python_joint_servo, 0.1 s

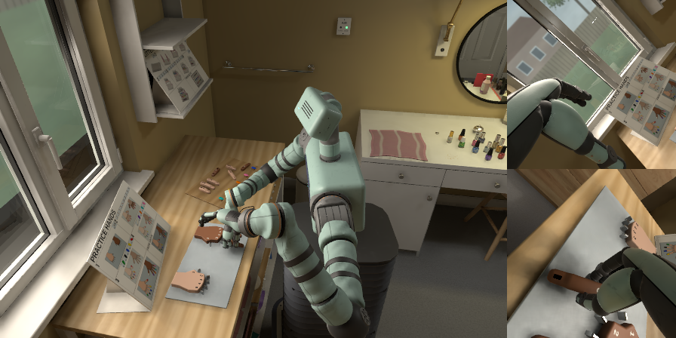R joints 39 25 -48 108 70 -97 25, 391 -15 810, -1 -20 -98, 35 92 -19, 4, tips 13 31 104, 18 45 105, 4 48 105. L joints -3 83 62 123 131 -90 37, 355 364 1250, 38 -18 -91, -82 38 -42, 81, tips 13 10 103, 18 -89 104, 3 -90 105. Torso joints 252. Base. Camera 220 1045 1930, 5 -82 -58, -100 -5 -3
right.servo_j([0.685, 0.433, -0.839, 1.893, 1.223, -1.684, 0.430])
right.gripper.move(0.004)
right.move_thumb(0.013, 0.031, 0.104)
right.move_index(0.018, 0.045, 0.105)
right.move_middle(0.004, 0.048, 0.105)
left.servo_j([-0.056, 1.450, 1.076, 2.145, 2.288, -1.566, 0.643])
left.gripper.move(0.081)
left.move_thumb(0.013, 0.010, 0.103)
left.move_index(0.018, -0.089, 0.104)
left.move_middle(0.003, -0.090, 0.105)
torso.move(0.252)
base.move(0.000, 0.000, 0.000)

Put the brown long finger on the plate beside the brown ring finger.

right.servo_j([0.681, 0.432, -0.839, 1.882, 1.216, -1.671, 0.416])
right.gripper.move(0.000)
right.move_thumb(0.014, 0.034, 0.103)
right.move_index(0.018, 0.043, 0.105)
